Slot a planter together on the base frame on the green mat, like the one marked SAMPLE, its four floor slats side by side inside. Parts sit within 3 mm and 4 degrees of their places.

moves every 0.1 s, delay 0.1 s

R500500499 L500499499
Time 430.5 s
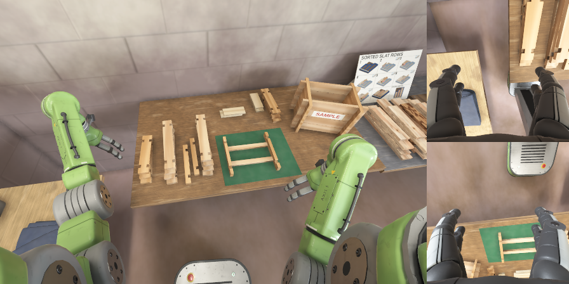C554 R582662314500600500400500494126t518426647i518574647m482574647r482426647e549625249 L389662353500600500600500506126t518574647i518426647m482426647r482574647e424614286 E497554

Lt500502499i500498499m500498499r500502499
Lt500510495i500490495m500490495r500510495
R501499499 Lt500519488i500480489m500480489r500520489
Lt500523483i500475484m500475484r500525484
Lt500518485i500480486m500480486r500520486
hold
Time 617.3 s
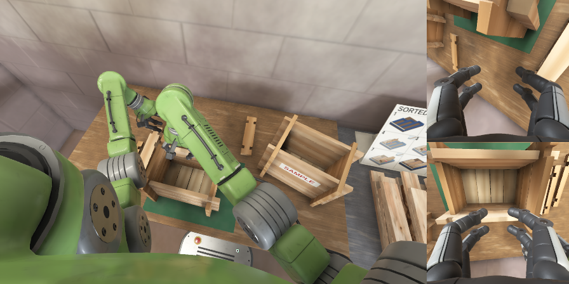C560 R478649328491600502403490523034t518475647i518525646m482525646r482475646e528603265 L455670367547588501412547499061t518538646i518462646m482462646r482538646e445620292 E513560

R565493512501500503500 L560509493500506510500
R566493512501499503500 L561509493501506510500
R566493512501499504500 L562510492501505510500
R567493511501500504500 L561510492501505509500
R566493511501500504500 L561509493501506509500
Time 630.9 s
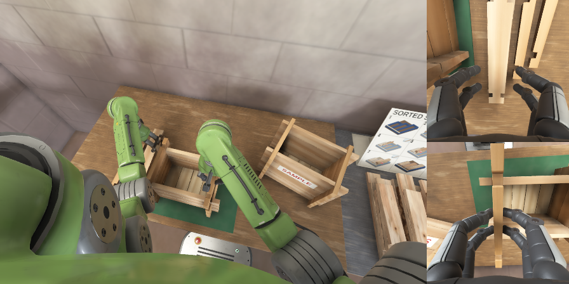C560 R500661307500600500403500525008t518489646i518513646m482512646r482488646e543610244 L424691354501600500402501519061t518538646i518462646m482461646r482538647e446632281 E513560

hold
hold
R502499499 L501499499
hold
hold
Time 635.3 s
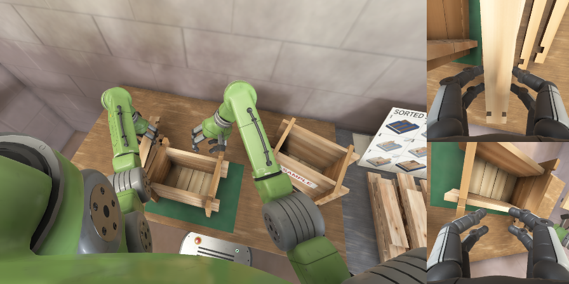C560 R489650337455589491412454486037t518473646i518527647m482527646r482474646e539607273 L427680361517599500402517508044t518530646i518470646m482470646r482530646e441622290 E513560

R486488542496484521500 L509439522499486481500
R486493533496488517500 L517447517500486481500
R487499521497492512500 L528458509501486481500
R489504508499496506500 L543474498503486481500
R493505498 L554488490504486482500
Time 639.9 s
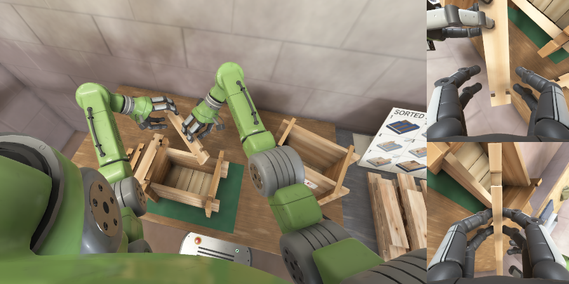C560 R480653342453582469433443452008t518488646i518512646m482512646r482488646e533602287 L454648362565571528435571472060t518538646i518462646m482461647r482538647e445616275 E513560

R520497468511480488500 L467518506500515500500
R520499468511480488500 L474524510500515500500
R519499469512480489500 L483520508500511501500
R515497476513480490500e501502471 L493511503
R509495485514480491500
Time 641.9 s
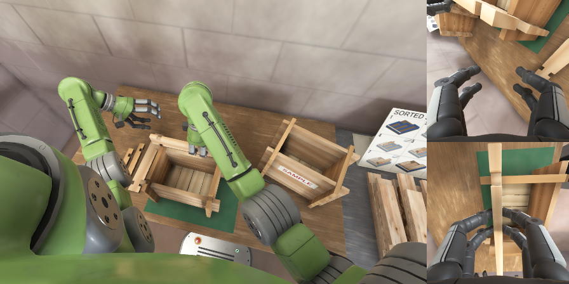C560 R489654330500600500475500403008t518488646i518512646m482512646r482488646e529609267 L439655364570570513431571487061t518539646i518462646m482461647r482538647e434613289 E513560

Rt500532480i500456467m500458470r500541471
hold
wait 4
R500499499
hold
hold
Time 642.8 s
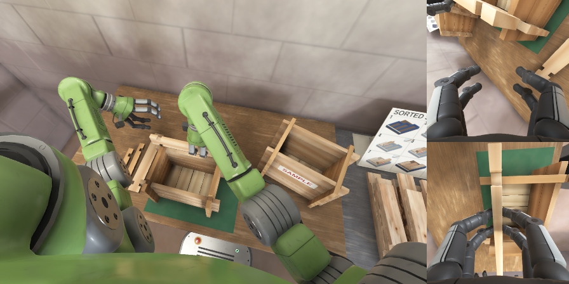C560 R488654331500600500475500403008t518488646i518512646m482512646r482488646e529609267 L439655364570570513431571487061t518539646i518462646m482461647r482538647e434613289 E513560

hold
R501502499
R500505499
R500507499500501500500
R500507499
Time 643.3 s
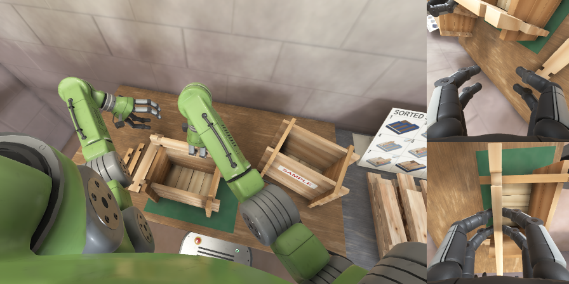C560 R488656331500600500475500403008t518488646i518512646m482512646r482488646e529610267 L439655364570570513431571487061t518539646i518462646m482461647r482538647e434613289 E513560

R501507499
R501507499
R501506499
R501506498
R501504499
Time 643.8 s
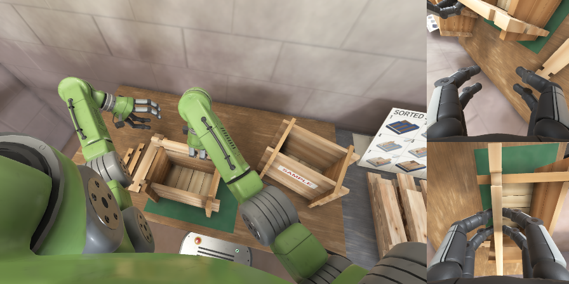C560 R488659331501600500474500403008t518488646i518512646m482512646r482488646e529612267 L439655364570570513431571487061t518539646i518462646m482461647r482538647e434613289 E513560

R501505498
R501504499
R501505498
R501504499
R501504498
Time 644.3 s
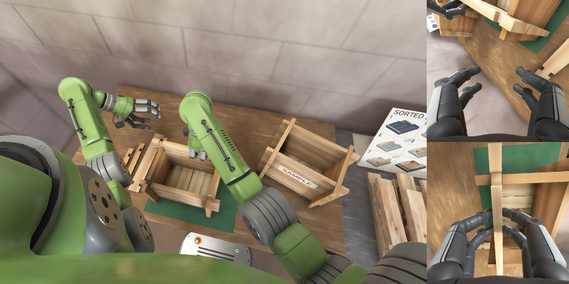C560 R488663331501600500474500403008t518488646i518512646m482512646r482488646e529613267 L439655364570570513431571487061t518539646i518462646m482461647r482538647e434613289 E513560

R501502499
hold
hold
Rt500518492i500474487m500476488r500523489 L499504499500502503500
R501500499t500500501i500499500m500499500r500501500 L497511498499504508500
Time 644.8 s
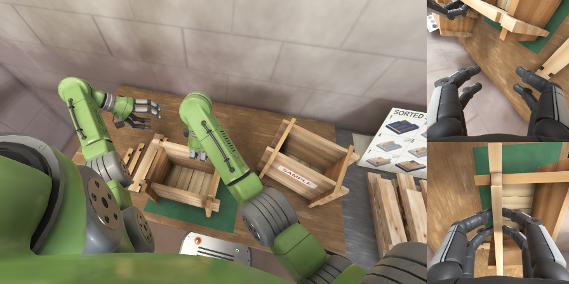C560 R488663331500600500474500403008t518488646i518512646m482512646r482488646e529614267 L439655364570571513430571487061t518539646i518462646m482461647r482538647e434613289 E513560

Rt500499500i500501500m500501500r500499500 L494519498498507514500
R501500498t500499500i500501500m500501500r500499500 L492526497498510519500
R501497498t500499499i500501499m500501499r500499499 L490531497499512522500
R501491499t500498499i500502499m500502499r500498499 L490532496500512523500
R501482499t500491500i500510500m500509500r500491500 L490532495501512524500
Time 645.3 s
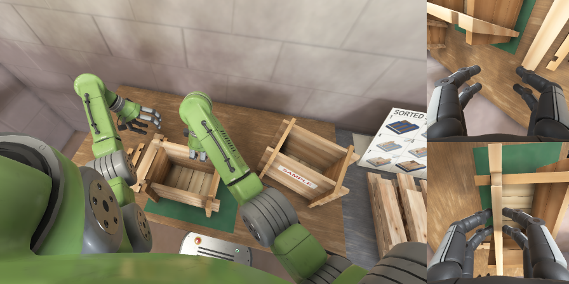C560 R488662331501600500474500403014t518485646i518515646m482515646r482485646e529613267 L434668363548588501412548499061t518539646i518462646m482461647r482538647e436616292 E513560

R502475500500502500500t500489500i500511500m500511500r500489500 L490533494502512524500
R506479503498509501500t500492501i500508501m500508501r500492501 L490534494503512524500
R510486507495515502500 L490533495503512522500
R513494511494520503500 L492531496503510518500
R516499513493524504500 L495527498503507514500
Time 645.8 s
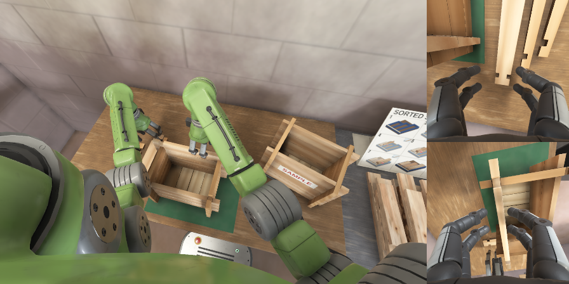C560 R491653334497600495457494410034t518475647i518525647m482525647r482475647e530606271 L427688361507600498403508521061t518539646i518462646m482461647r482538647e444628288 E513560

R517501514493526504500 L498519498503503508500
R517501514494526505500 L500511498502501503500
R517501513495526505500
R517501512495526506500 L501501498
R517501512496526507500
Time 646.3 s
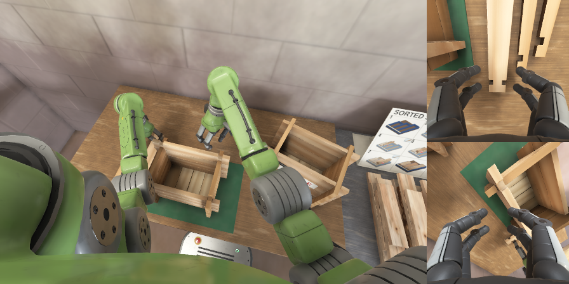C560 R499654341484598487422480441034t518475647i518525647m482525647r482475647e535602276 L426694361500600500403500524061t518539646i518462646m482461647r482538647e446631286 E513560

R517502513496526507500
R517502512497525507500
R516501511498523507500
R512501508499518505500
R508500505500512504500
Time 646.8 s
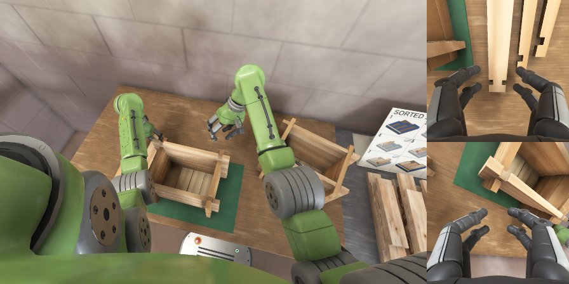C560 R506655348468595492408467478034t518475647i518525647m482525647r482475647e541603277 L426694361500600500403500524061t518539646i518462646m482461647r482538647e445631286 E513560

R504499502500506502500
hold
hold
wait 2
L500499499
hold
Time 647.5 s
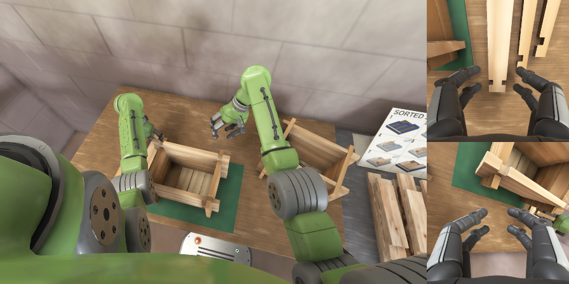C560 R507655349466594494408466483034t518475647i518525647m482525647r482475647e542603277 L426694361500600500403500524061t518539646i518462646m482461647r482538647e446631286 E513560

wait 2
L501504499t500498500i500503500m500503500r500497500
L501510499t500493500i500510499m500510499r500490499
L501520499t500498500i500503500m500503500r500497500
L501526498500501500500i500499500m500499500r500501500
L501526498
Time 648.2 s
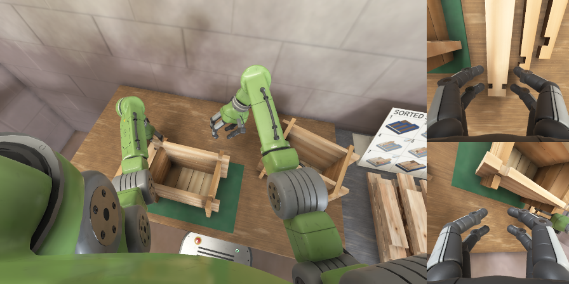C560 R507655349466594494408466483034t518475647i518525647m482525647r482475647e542603277 L426700361501600500403501524052t518535646i518467646m482467646r482533646e445632286 E513560

L501521499
L501514499m500499500
L500507498
L501502498
hold
